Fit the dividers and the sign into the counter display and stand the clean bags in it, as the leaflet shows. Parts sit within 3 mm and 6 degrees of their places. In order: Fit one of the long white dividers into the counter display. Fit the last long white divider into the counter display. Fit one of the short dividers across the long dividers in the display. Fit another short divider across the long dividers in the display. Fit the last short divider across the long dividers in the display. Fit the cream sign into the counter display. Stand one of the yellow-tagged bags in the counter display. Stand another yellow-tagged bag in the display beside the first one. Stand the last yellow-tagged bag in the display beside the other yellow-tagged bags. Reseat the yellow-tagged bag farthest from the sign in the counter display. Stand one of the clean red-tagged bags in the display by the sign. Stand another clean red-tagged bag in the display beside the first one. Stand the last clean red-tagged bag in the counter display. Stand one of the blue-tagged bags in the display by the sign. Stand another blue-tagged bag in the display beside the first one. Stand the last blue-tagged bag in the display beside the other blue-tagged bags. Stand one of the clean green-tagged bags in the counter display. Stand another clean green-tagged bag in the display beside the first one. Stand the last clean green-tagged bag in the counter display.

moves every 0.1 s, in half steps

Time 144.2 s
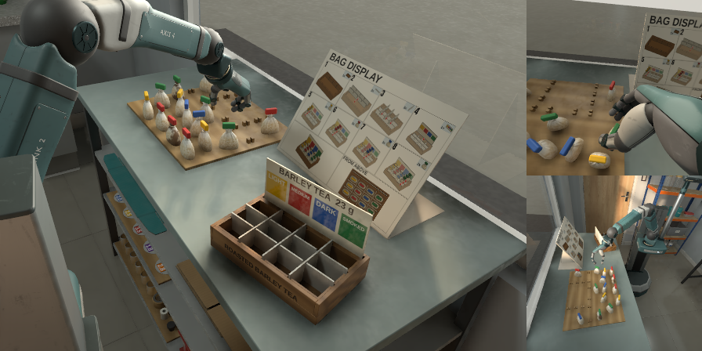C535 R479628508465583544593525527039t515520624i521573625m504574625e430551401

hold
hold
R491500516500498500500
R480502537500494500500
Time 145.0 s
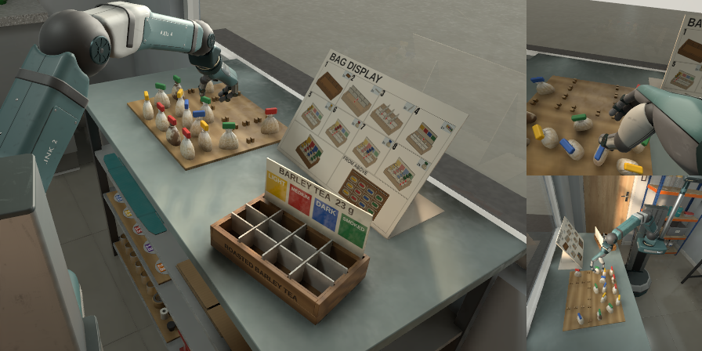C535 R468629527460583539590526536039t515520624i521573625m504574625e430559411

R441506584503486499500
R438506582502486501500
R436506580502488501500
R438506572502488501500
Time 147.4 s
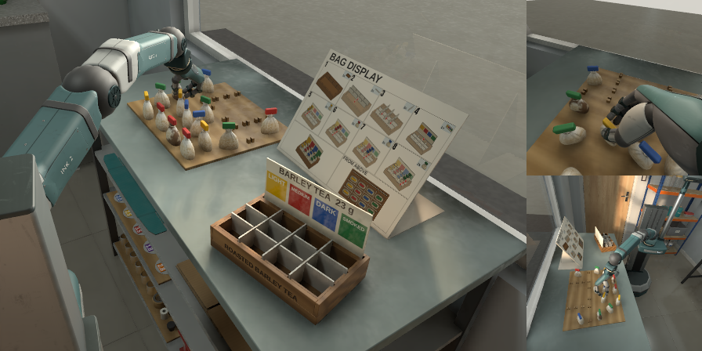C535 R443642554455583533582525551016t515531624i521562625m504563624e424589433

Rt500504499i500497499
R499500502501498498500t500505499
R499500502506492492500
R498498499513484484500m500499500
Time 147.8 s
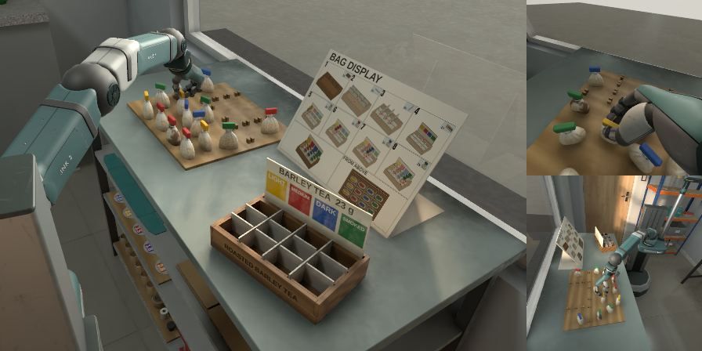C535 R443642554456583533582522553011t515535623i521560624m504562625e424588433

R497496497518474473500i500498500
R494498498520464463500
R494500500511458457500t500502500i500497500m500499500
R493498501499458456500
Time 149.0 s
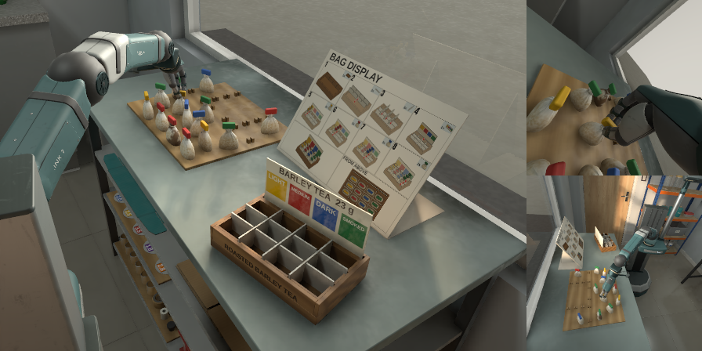C535 R442642554515598516503484599010t515534624i521559625m504560625e420582431

R498500499498488488500t500505499i500497499m500499499
hold
R500500500
Rm500499500
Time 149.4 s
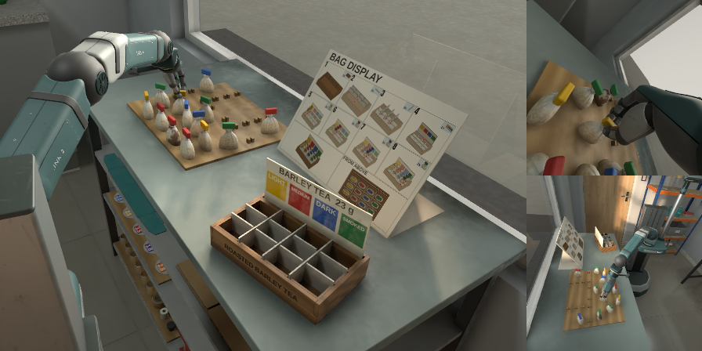C535 R442642554519597516497484599008t515536624i521558625m504560624e420582431

hold
Ri499497499
R500496500m500498500
R500480500
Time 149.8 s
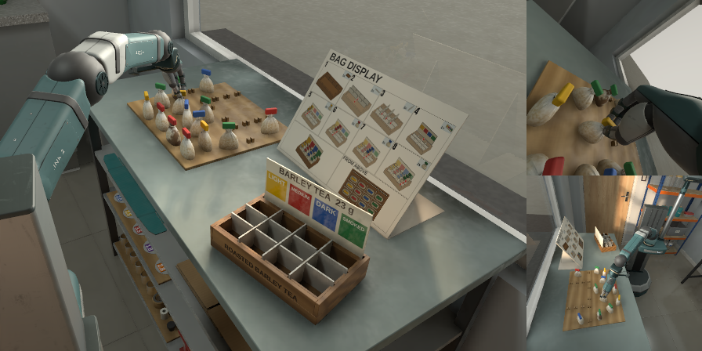C535 R442641554519597516497484599008t515535624i521558625m504559625e420582431

R500460500
R500436500
R502416496
R505406487500502500500
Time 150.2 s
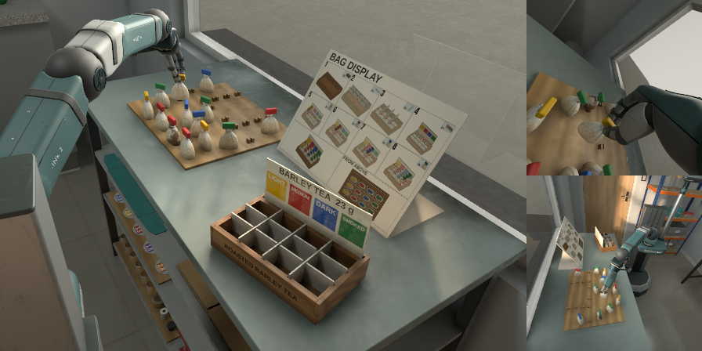C535 R442626553519597516497484599008t515535624i521558625m504559625e420580430

R515410474500504500500
R530438448500506500500
R544470421502510501500
R548490405502510501500
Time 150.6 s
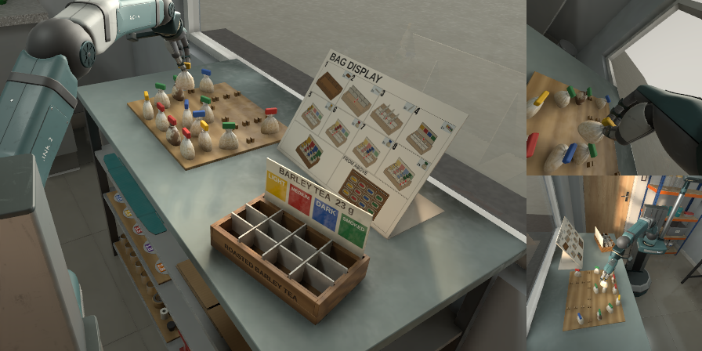C535 R448616543520597516502483599008t515535624i521558625m504559625e420565420

R547500403500510500500
R544506404500512500500
R543506401502512501500
R540506400500512500500
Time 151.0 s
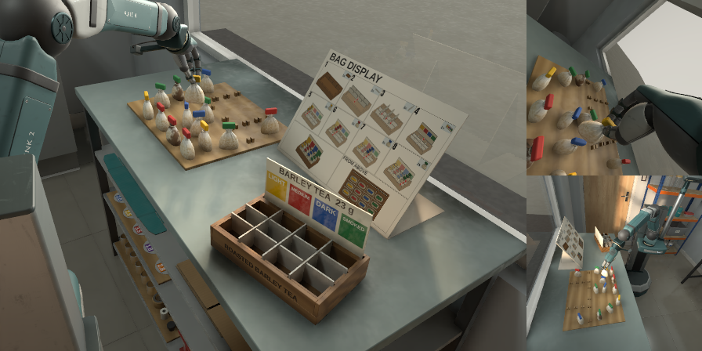C535 R458616520521596517511481598008t515535624i521558625m504559625e421550403

R538506399500512500500
R542506400500512500500
R545506402500514500500
R548506405502516501500
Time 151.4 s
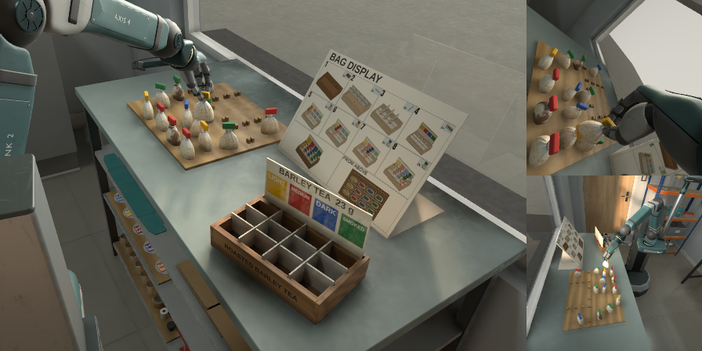C535 R466618498523596516521479596008t515535624i521558625m504559625e419541388

R552508407502516501500
R553508405500518500500
R551508404501518498500
R547508403503518499500
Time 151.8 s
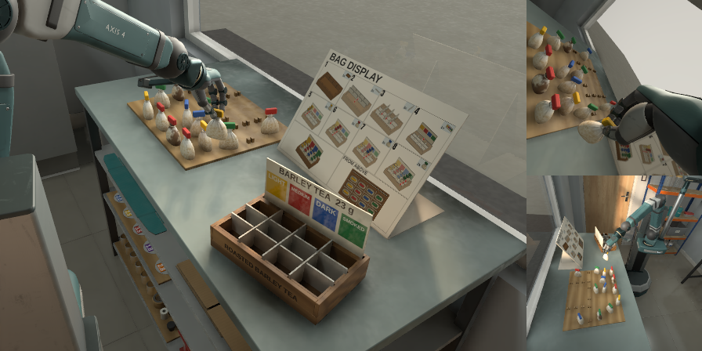C535 R476619478525596515533477592008t515535624i521558625m504559625e417537376

R544508399503518499500
R539508397503520499500
R534508397503520499500
R530508396501520498500
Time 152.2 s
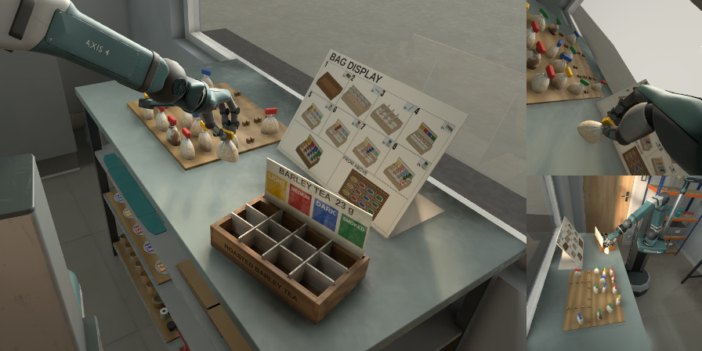C535 R483621457528595514545474585008t515535624i521558625m504559625e412534364

R529510395501520498500
R540510400503522499500
R552510407503526499500
R566512415503526499500
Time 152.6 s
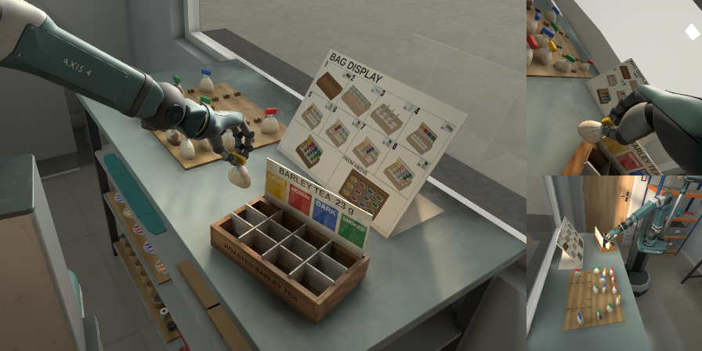C535 R490623439530594512557472577008t515535624i521558625m504559625e407533356

R571510423502524496500
R562508439502520496500
R544506458501514498500
R523504475
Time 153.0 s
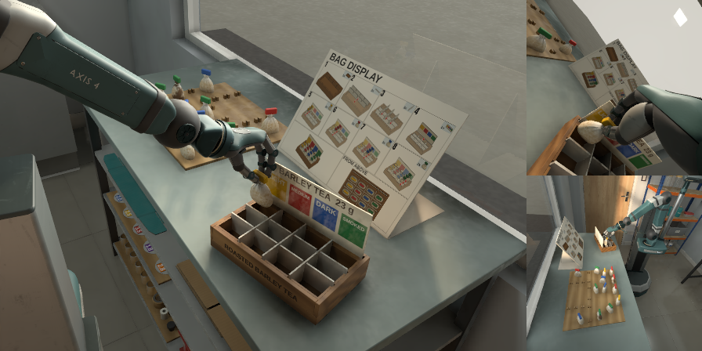C535 R502625426533594509568470567008t515535624i521558625m504559625e408533357

hold
hold
R503498499500500500500
R502502501
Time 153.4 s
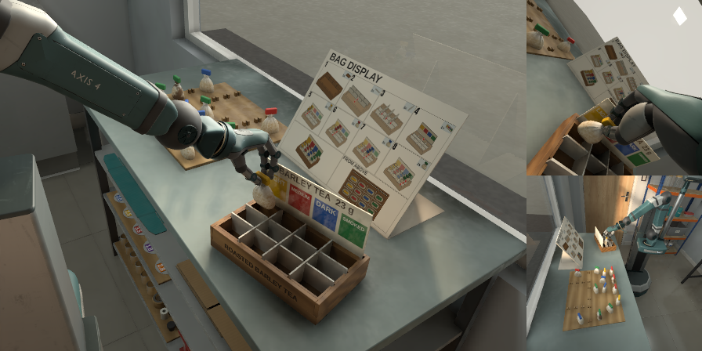C535 R502625425534594508568470567008t515535624i521558625m504559625e408533357

R506514502496498498500
R507530505492494499500
R505544504
R502550501
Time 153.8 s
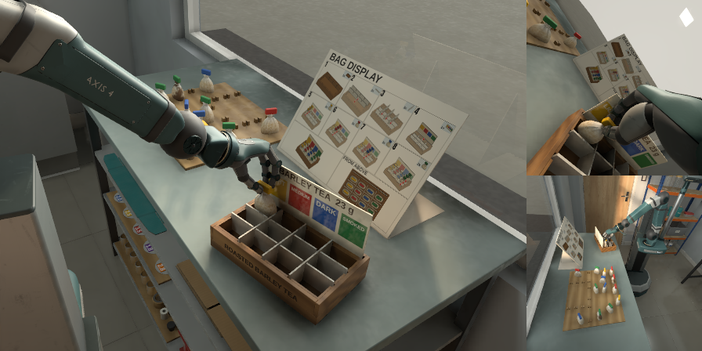C535 R503632425534594506566472570008t515535624i521558625m504559625e413534360

R499546497
R499538497
R498520499t500501500i500499500m500499500
Rt500499500i500501500m500501500
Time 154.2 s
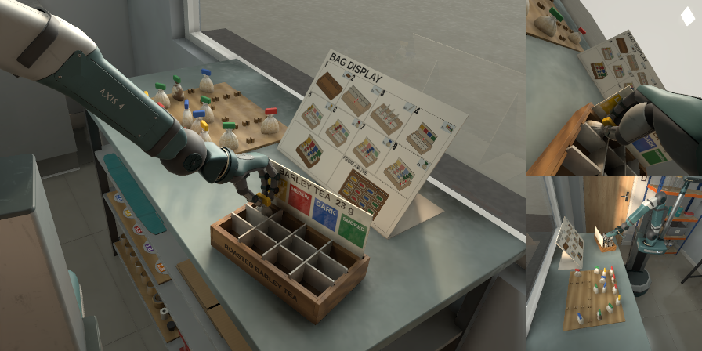C535 R503639425534594506566472570009t515535624i521558625m504559625e417535363

Rt500496500i500503500m500504500
R500502500i500503500
hold
Ri500502500m500502500
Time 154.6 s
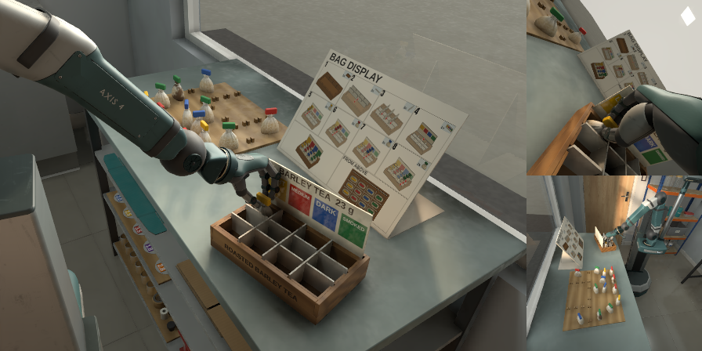C535 R503639425534594506566472570015t515532624i521561625m504563625e418535364

Rt500499500i500502500
Rt500498501
hold
hold
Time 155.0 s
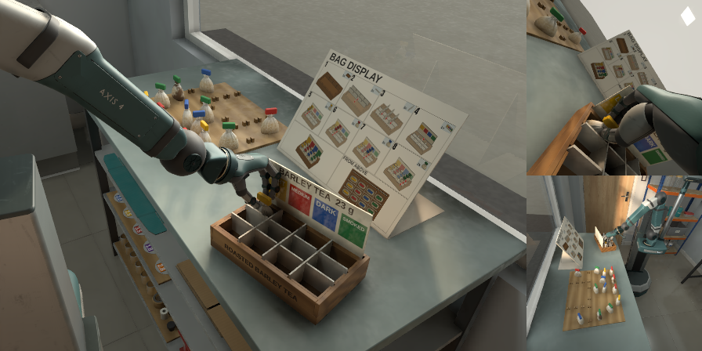C535 R503639425534594506566472570019t515530624i521563625m504564625e418535364

R491484501500498500500t500490500i500511500m500510500
R478468502
R456470506500496504500
R437482515503492508500
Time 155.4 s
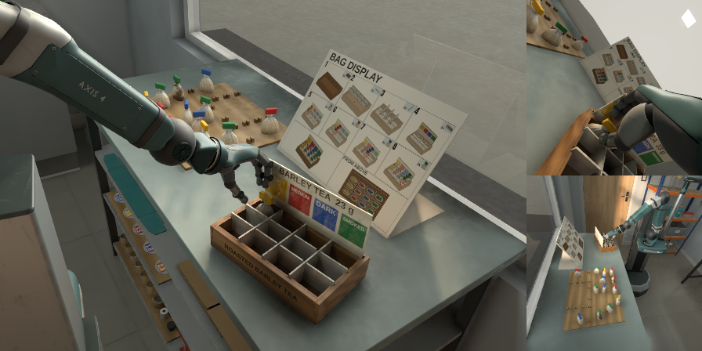C535 R498634426533594507565472571037t515521624i521573625m504573625e412534360

R419490527505490509500
R411492541506488511500
R429492566507486514500
R452494590506486516500
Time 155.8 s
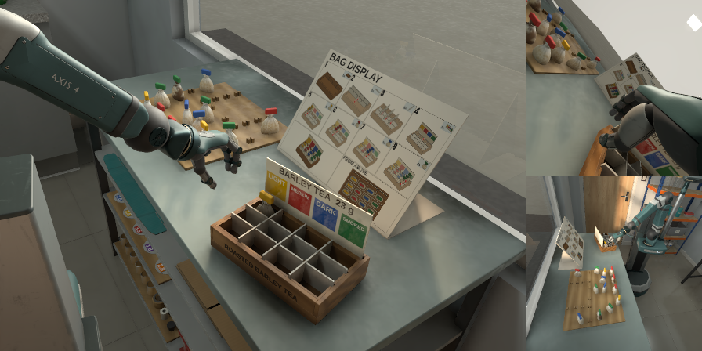C535 R481632437524596514560474576039t515520624i521574625m504574625e405533355

R462494606505486515500
R462494608505488515500
R458494606505488513500
R457494608504488512500
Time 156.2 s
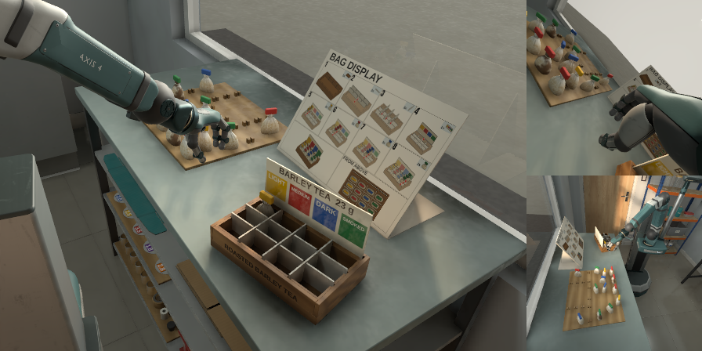C535 R473631458513598518555478580039t515520624i521574625m504574625e412534364

R466494612504490510500
R477494612503492508500
R484496612503492508500
R485498613501492507500
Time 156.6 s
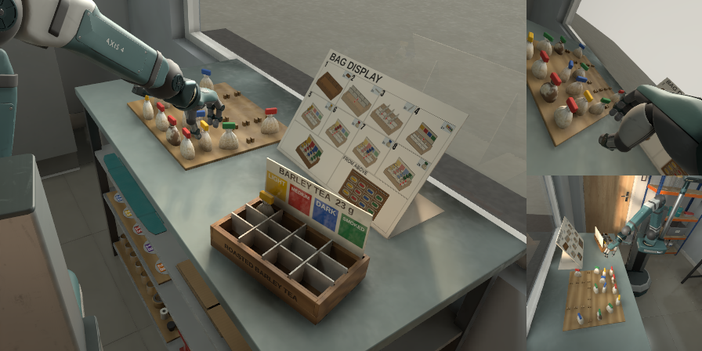C535 R469630478506598519552480583039t515520624i521574625m504574625e418537377

R485498613501494507500
R484498606502494505500
R485498583503496503500
R487498557503496503500
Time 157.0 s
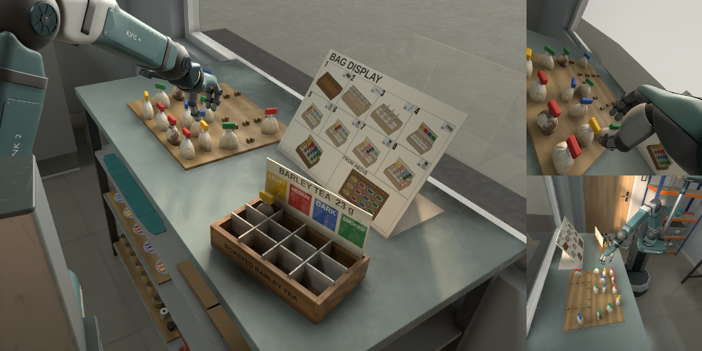C535 R466629501501598520549483585039t515520624i521574625m504574625e422543391

R492498529
hold
R499500502
hold
R500502500500500500500
hold
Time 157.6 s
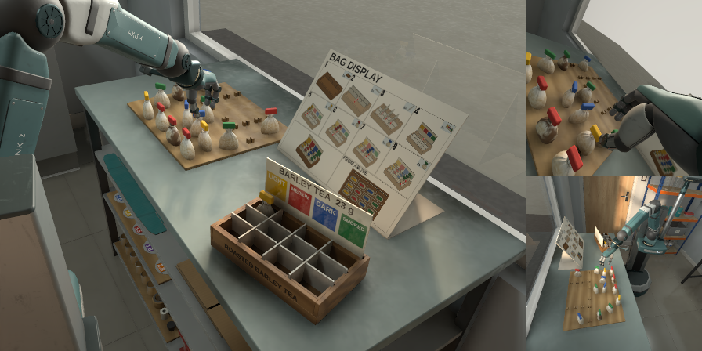C535 R465629503500598520549482585039t515520624i521574625m504574625e422544394

R499506502
R500518504499498497500
R501534509499496497500
R501550513499496497500
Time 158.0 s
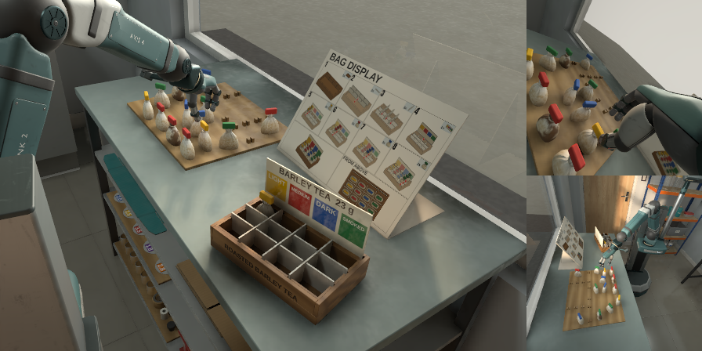C535 R465632504501598520548482586039t515520624i521574625m504574625e423546396

R501552513499496497500
R501540509
R501522503t501512500i500489500m500488500
R500510500
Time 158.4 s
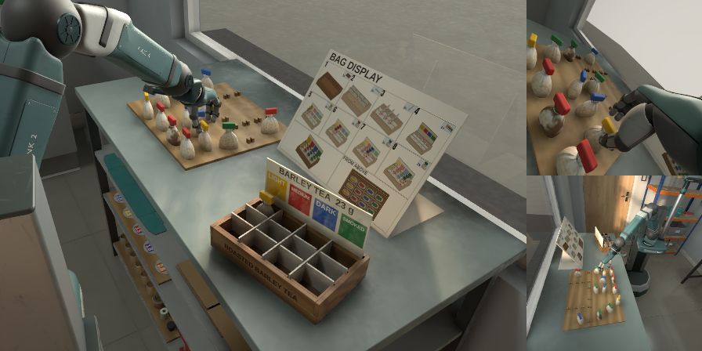C535 R465641506502598519546482587035t515522624i521572625m504572625e425549400

Rt500507500i500489500m500493500
Rt500504499i500498499m500499499
Rt500502500i500498500m500499500
hold
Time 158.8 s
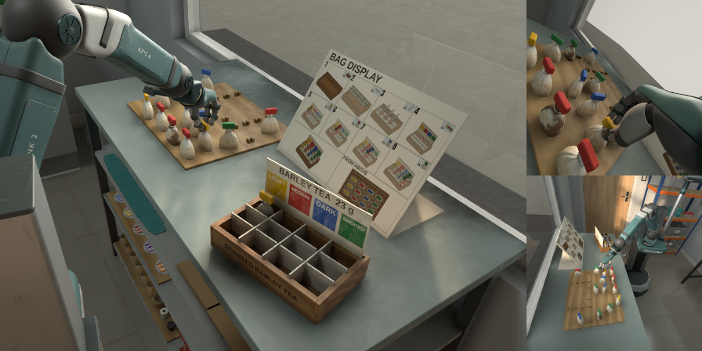C535 R465642506502598519546482587018t515531624i521563625m504564625e425549400

Rt500504499i500497500m500497500
Rt500499500i500501500m500499500
Rt500503499i500498499m500499499
Rt500505499i500497499m500499499
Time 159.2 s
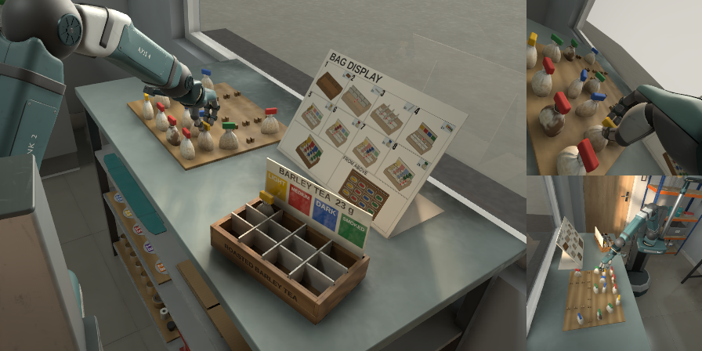C535 R465642506502598519546482587014t515532624i521562625m504562625e425549400

R500500500497496497500
R497500501496490490500m500499500
R496500500492480482500
R496500500490470472500
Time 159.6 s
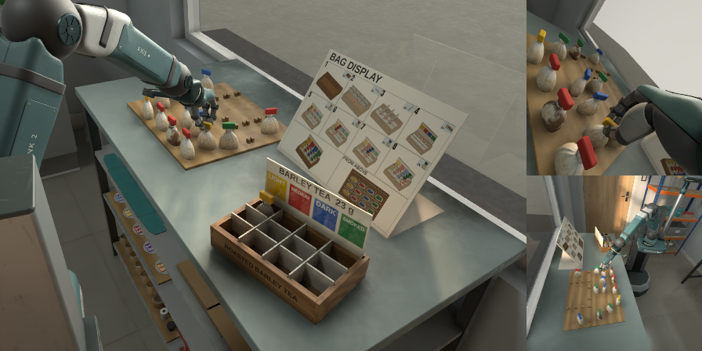C535 R465642506508598516537482591009t515536623i521560624m504561624e425549401

R496500500490470472500i500498500
R496502500494478478500
R496502500497486486500m500499500
Rt501503499i500498499
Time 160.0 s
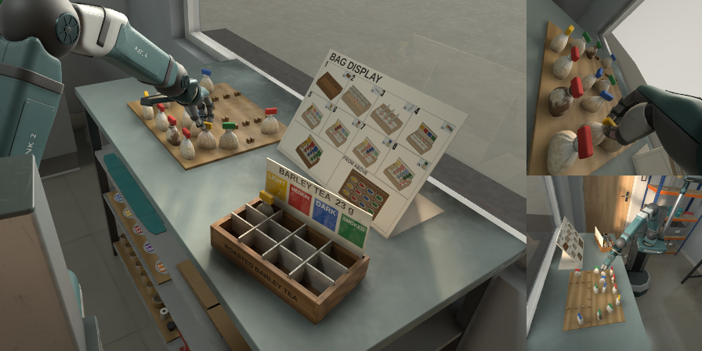C535 R465642506522597514518482597009t515536623i521560625m504560625e424549401

hold
Rm500499500
Ri500498500
hold
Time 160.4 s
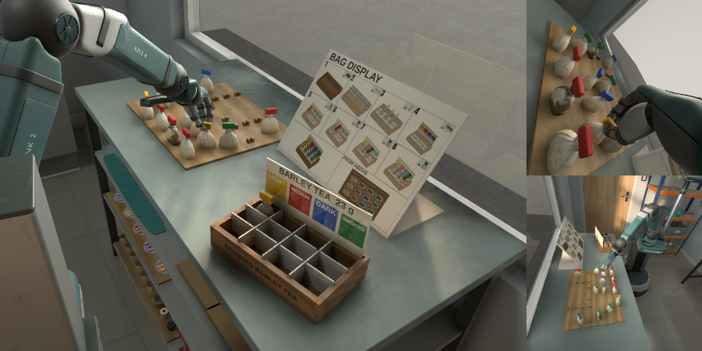C535 R465642506522596514517482597008t515537623i521560624m504560625e424549401

hold
R500480500i500497499
R501460498
R503446482500502500500
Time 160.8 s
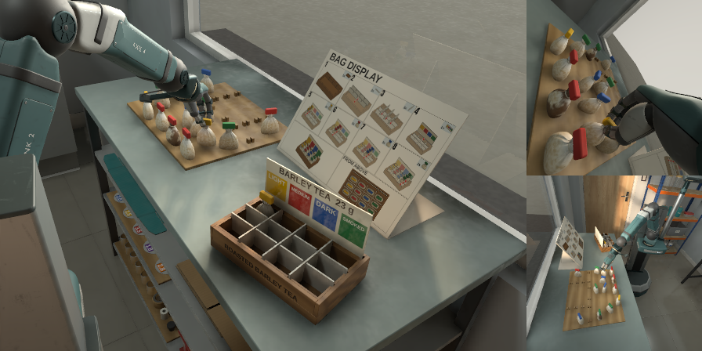C535 R465638506522596514517482597008t516536623i521559625m504560625e423548399

R508448460498504499500
R512462429498506499500
R513482406498508499500
R513492395498510499500
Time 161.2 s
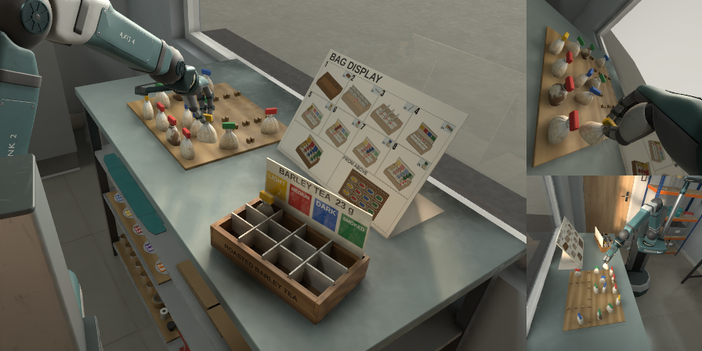C535 R467630492523596513521482596008t515536623i521559625m504560625e420541387

R512494394497512501500
R512492394497512501500
R513492395498512499500
R522490396498514499500
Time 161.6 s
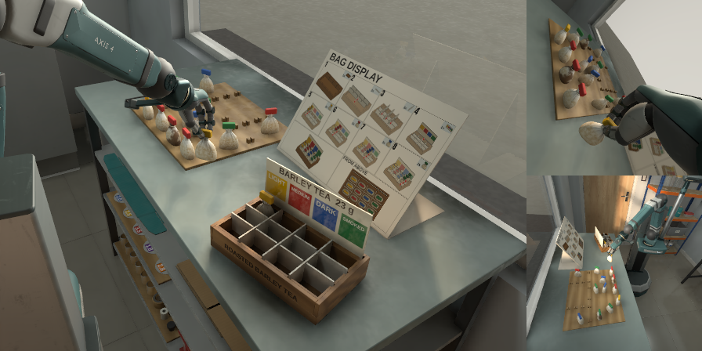C535 R469628470524596510529482594008t515536623i521559625m504560625e414535371

R532490396496516500500
R540488400496518500500
R542486400498520499500
R539486397498522499500
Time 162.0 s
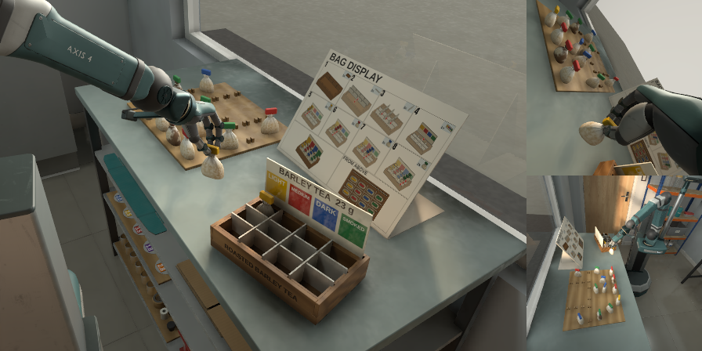C535 R475626449525597506541483590008t515536623i521559625m504560625e408533358

R537486396496522500500
R547484403496522500500
R561482411496524500500
R576486426496524500500
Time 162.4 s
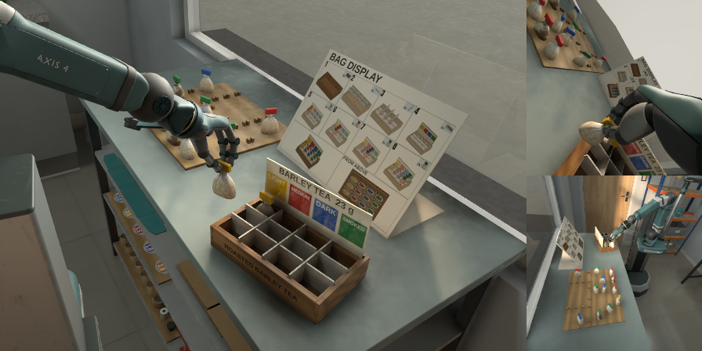C535 R484623429526597500556485582008t516536623i521559625m504560625e400534350

R584490444496522498500
R564510466498514499500
R534526482498508499500
R513520490
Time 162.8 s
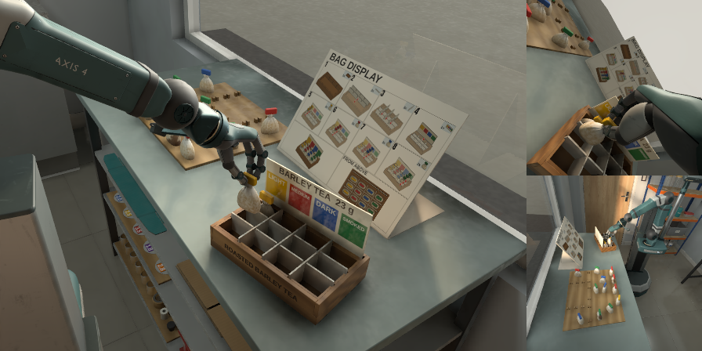C535 R496624421525597496564486575008t516536623i521559625m504560625e404533354

R505508493
hold
hold
R504518500500502500500
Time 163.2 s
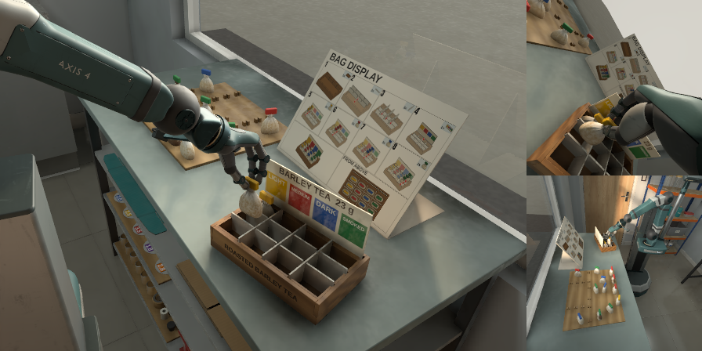C535 R497625420526597496565486575008t515536623i521559625m504560625e405533355

R506536500502504501500
R504546500
R503548499
R500544500500500500500
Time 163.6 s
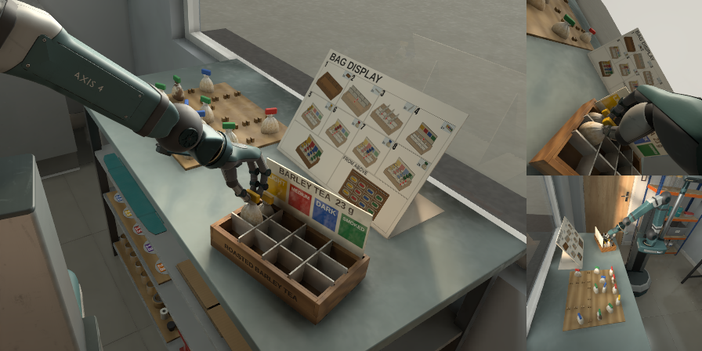C535 R497634420525597496566486574008t515536623i521559625m504560625e410534358

R499536502t500502500i500498500
R499518502t500501500i500499500
Rt500499500i500501500m500501500
Rt500498500i500502500m500502500
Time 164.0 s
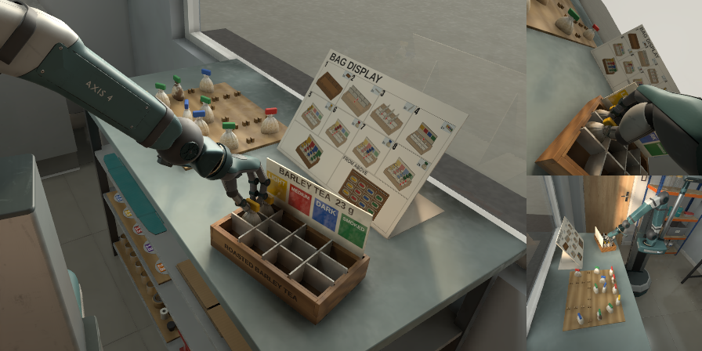C535 R497639421525597496566486574009t515536623i521559625m504560625e413534360

Ri500502500m500502500
hold
Rt500498500i500501500m500502500
R500500500t500497500i500502500
